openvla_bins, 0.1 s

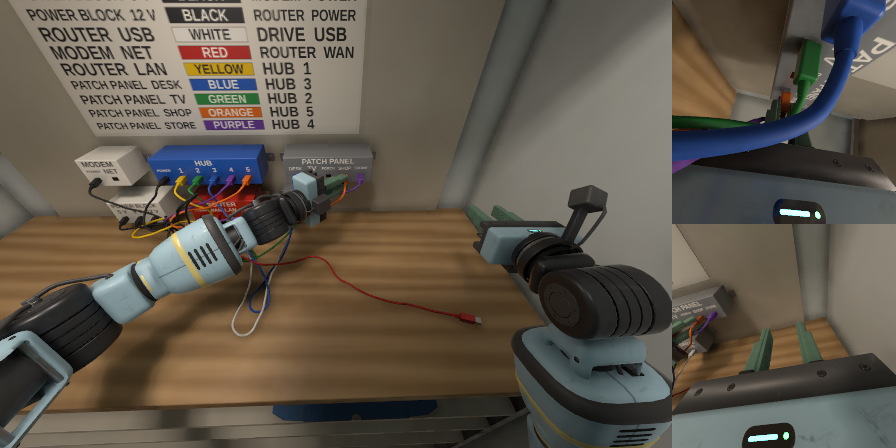R 269 -20 431, 0 -48 88, 100 1 0, 34. L 13 -99 573, 71 -46 53, -3 -78 -63, 12. Base. Head 0 40. Camera 475, 0 -77 -64

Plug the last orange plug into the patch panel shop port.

128 128 128 128 128 128 78 128 127 129 128 128 128 0 128 128 128 128 128
